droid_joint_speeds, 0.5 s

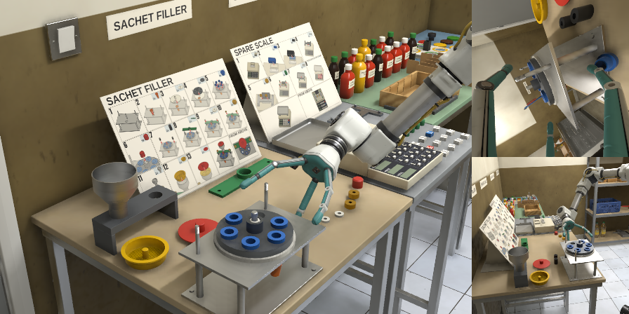R joints 62 87 -110 95 9 50 -87, 474 -344 119, 44 83 -34, -78 17 -60, 175, tips 0 -96 200, 82 47 200, -84 48 200. Torso joints 428. Base. Camera 371 715 776, 16 -88 -44, -98 -18 -1

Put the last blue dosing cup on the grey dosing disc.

[-0.03, 0.02, -0.01, -0.06, 0.01, 0.08, -0.03, 0.00, 0.000, 0.000, 0.000, 0.002, 0.001, 0.000, 0.000, 0.000, 0.000, 0.000, 0.000, 0.000, 0.000]
